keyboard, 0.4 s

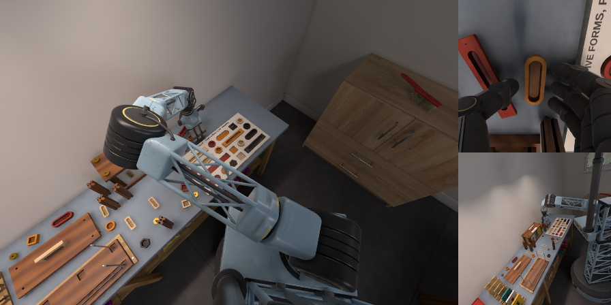R -202 903 632, 0 100 0, 67 0 -74, 46, tips 0 -36 176, 30 33 178, 0 34 178, -30 33 178. Base. Camera 1723, 0 87 49, 100 0 0

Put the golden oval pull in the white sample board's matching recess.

> f12 x1
